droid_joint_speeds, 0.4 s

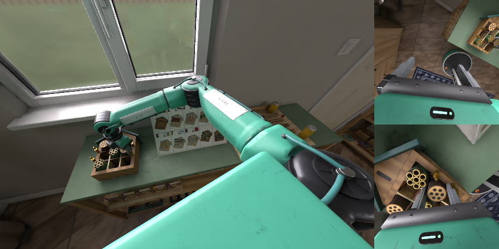R joints 85 5 -101 83 -94 78 -44, 563 82 95, 0 -1 -100, -84 -54 1, 49. L joints -12 119 22 97 119 -94 17, 492 507 442, 0 0 -100, 0 -100 0, 110. Torso joints 646. Base. Head -28 48. Camera 125 -35 656, 59 -32 -74, -48 -88 0

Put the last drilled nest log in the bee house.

[0.18, 0.07, 0.13, 0.13, 0.15, 0.16, 0.03, 0.55, 0.00, 0.00, 0.00, 0.00, 0.00, 0.00, 0.00, 0.00, 0.000, 0.000, 0.000, 0.000, 0.00, 0.00]
